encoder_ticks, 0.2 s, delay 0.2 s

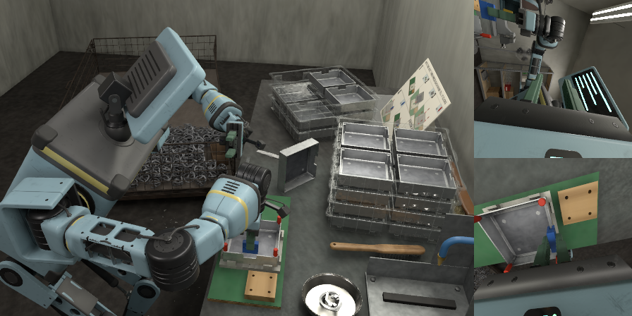R joints 132 21 -90 95 -83 93 -109, 518 -61 103, -1 -1 -100, 5 -100 1, 13. L joints -49 101 68 125 28 52 -36, 409 181 243, 4 -95 31, -2 31 95, 40. Torso joints 274. Base. Camera 662 -1001 989, -16 82 -54, 98 19 0
3550,2290,1024,3128,1099,3102,809,13,1491,3192,2822,3472,2370,2635,1637,40,274,0,0,2048

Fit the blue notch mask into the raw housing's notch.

3541,2289,1025,3115,1110,3106,798,0,1490,3192,2821,3471,2370,2635,1637,40,274,0,0,2048
